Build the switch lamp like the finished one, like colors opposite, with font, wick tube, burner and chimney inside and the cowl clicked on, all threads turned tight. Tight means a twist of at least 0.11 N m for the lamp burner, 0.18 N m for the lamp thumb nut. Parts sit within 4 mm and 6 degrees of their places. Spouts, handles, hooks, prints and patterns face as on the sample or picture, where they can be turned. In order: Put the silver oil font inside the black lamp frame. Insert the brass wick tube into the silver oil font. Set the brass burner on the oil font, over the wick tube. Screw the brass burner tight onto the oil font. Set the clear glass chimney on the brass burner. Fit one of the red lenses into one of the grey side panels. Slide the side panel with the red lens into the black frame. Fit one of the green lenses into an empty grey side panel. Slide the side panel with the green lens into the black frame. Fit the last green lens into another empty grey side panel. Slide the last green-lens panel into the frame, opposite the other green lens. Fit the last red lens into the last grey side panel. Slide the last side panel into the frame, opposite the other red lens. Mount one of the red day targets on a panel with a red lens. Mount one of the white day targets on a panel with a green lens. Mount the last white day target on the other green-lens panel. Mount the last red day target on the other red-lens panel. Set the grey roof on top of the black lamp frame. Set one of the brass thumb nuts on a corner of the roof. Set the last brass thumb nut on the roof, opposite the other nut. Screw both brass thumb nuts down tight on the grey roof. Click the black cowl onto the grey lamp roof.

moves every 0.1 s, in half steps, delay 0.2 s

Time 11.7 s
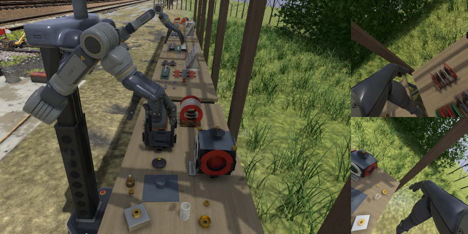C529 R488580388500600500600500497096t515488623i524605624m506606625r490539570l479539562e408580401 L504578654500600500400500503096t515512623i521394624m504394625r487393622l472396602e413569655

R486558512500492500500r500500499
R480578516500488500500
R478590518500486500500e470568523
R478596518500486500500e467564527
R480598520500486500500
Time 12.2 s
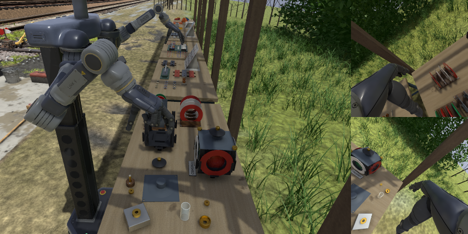C529 R486592390500600500600500504096t515488623i524605624m506606625r490540566l479539559e404590404 L504578654500600500400500503096t515512623i521394624m504394625r487393622l472396602e413569655

R480598522500484500500
R478598522500484500500
R478596520500486500500
R478598518500486500500
R480598520500486500500e505572564
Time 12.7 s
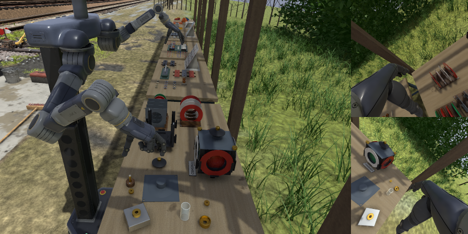C529 R481619395500600500598500518096t515488623i524605624m506606625r490540566l479539559e396609414 L504578654500600500400500503096t515512623i521394624m504394625r487393622l472396602e413569655

R480596520500486500500e522580576
R480598520500484500500e528572581
R480598518500486500500e521556574
R482600516500488500500e521546570
R482600514500488500500e523538566
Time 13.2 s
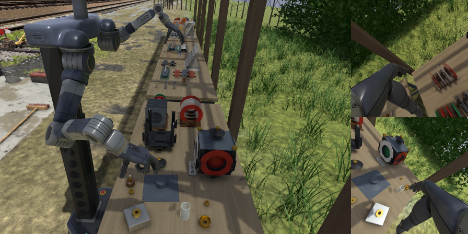C529 R475646401500600500595500531096t515488623i524605624m506606625r490540566l479539559e398628432 L504578654500600500400500503096t515512623i521394624m504394625r487393622l472396602e413569655

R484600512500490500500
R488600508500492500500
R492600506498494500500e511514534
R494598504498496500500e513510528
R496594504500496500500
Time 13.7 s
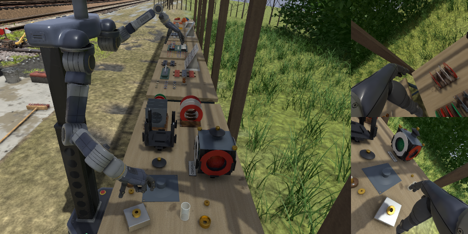C529 R472673404500600501592500540096t515488623i524605624m506606625r490540566l479539559e402637448 L504578654500600500400500503096t515512623i521394624m504394625r487393622l472396602e413569655

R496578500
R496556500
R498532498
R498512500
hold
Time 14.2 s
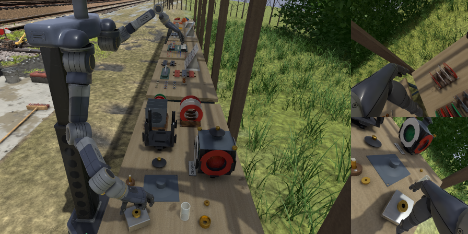C529 R471696405500600500590500543096t515488623i524605624m506606625r490540566l479539559e404638451 L504578654500600500400500503096t515512623i521394624m504394625r487393622l472396602e413569655

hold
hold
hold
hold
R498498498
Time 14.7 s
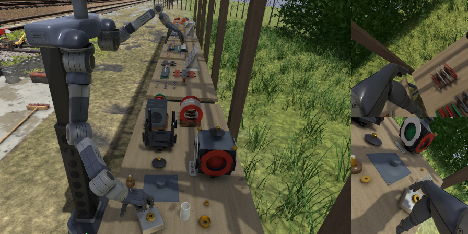C529 R471698405500600500590500543096t515488623i524605624m506606625r490540566l479539559e404638452 L504578654500600500400500503096t515512623i521394624m504394625r487393622l472396602e413569655

hold
hold
R502498498
R520492492
R542482485500502500500
R566472477500504500500
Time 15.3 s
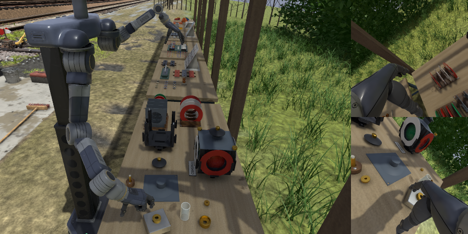C529 R472697405500600500590500543096t515488623i524605624m506606625r490540566l479539559e404638451 L504578654500600500400500503096t515512623i521394624m504394625r487393622l472396602e413569655

R579468474500504500500
R570484477500504500500
R550504483
R524526490
R508536496
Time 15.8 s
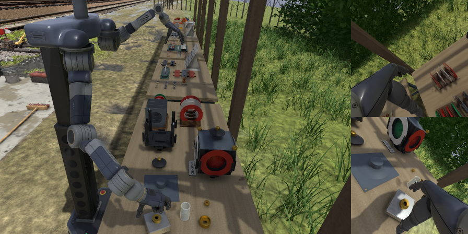C529 R490692399499600500592500540096t515488623i524605624m506606625r490540566l479539559e412633440 L504578654500600500400500503096t515512623i521394624m504394625r487393622l472396602e413569655

R500526500
hold
hold
hold
R498514500
R498528500500502500500
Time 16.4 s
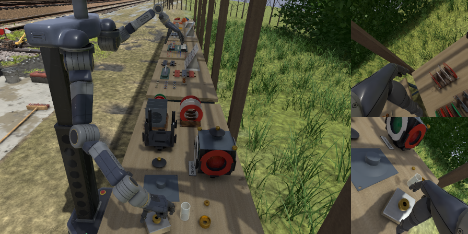C529 R492698399500600500592500540096t515488623i524605624m506606625r490540566l479539559e416631437 L504578654500600500400500503096t515512623i521394624m504394625r487393622l472396602e413569655

R498534500
R496534500
R496532502
R498526500498500498500
R498514500
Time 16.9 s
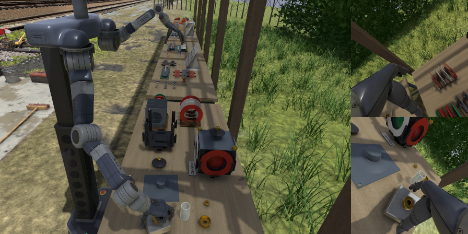C529 R492705399500600500592500539096t515488623i524605624m506606625r490540566l479539559e418631437 L504578654500600500400500503096t515512623i521394624m504394625r487393622l472396602e413569655

hold
hold
hold
Rt500508501i500496501m500492500
Rt500512501m500488500
Rt500512501m500488500
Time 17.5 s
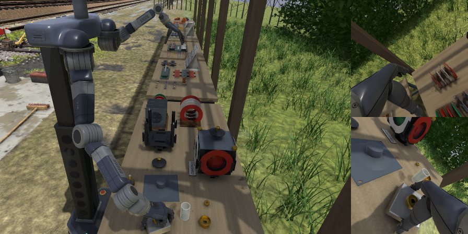C529 R492709399500600499592500539096t515488623i524606624m506606625r490540566l479539559e419631437 L504578654500600500400500503096t515512623i521394624m504394625r487393622l472396602e413569655

Rt500501500i500497501m500501500
Rt500516502i499489502m500494500r500500498l500501499
Rt501534501i499481503m500485500r500500497l500500498
Rt502547497i499476503m500478499l501500497
Rm500478498r500500497l501500497
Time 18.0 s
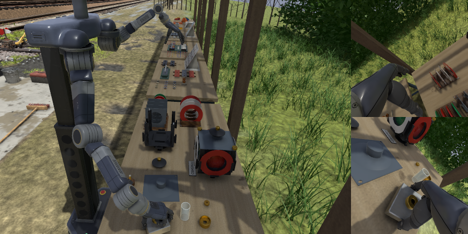C529 R492709399501600499592500539089t515496624i524601625m506599625r490540566l479539559e419631437 L504578654500600500400500503096t515512623i521394624m504394625r487393622l472396602e413569655

Rt503547495i499477502m500477498r500500497
Rr500500497l500500498
Rr500500497l500500498
hold
Rt503546495m499476498r500501497l500501498
hold
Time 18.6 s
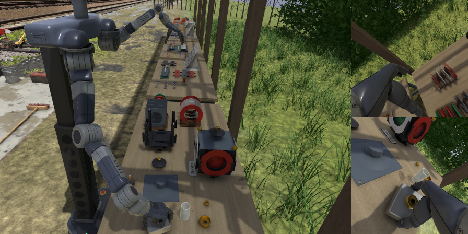C529 R492708399500600499592500539084t515498625i524598626m507598625r490540560l479539554e419631437 L504578654500600500400500503096t515512623i521394624m504394625r487393622l472396602e413569655

hold
Rr500501498l500501499
R498496500
R498486500
R498474498r499501499l500501499
R498468498
R498472500e488500496
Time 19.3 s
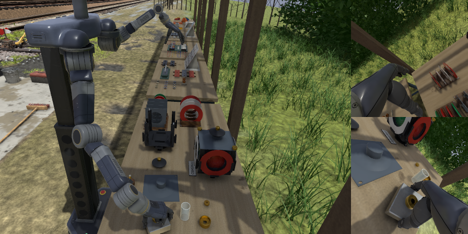C529 R492707399500600499592500539084t515498625i524598626m506597625r490542556l478541552e419631437 L504578654500600500400500503096t515512623i521394624m504394625r487393622l472396602e413569655

R498484502
hold
hold
hold
R500472500
R498446502
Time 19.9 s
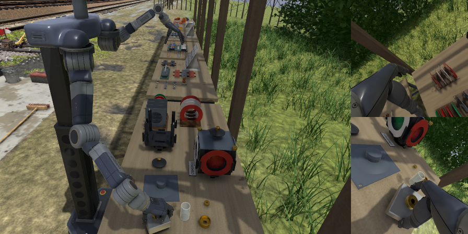C529 R492703399500600499592500539084t515498625i524598626m506597625r490542556l478542551e416631437 L504578654500600500400500503096t515512623i521394624m504394625r487393622l472396602e413569655

R496422510500498500500
R496408522500494500500
R497404540500490500500
R497414560502488502500
R496430578502484502500
